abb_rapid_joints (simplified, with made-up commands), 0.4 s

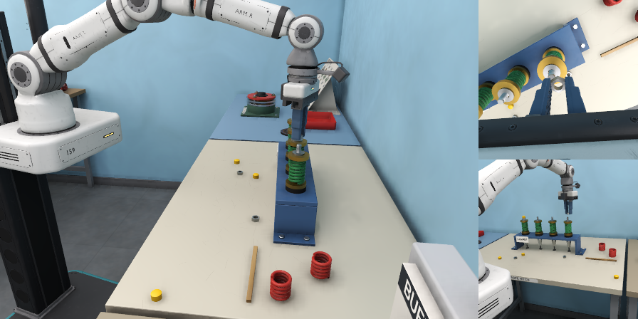R joints -5 58 48 0 74 -167, 783 60 252, 0 -1 -100, -15 -99 1, 18. Torso joints 591. Base. Camera 928 -724 507, -32 87 -38, 94 35 1
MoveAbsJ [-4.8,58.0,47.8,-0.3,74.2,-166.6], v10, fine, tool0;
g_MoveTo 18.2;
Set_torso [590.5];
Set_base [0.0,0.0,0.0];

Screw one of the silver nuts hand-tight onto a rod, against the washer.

MoveAbsJ [-5.6,59.3,48.6,-0.1,72.1,-165.7], v60, fine, tool0;
g_MoveTo 0.2;
Set_base [0.1,0.0,0.0];
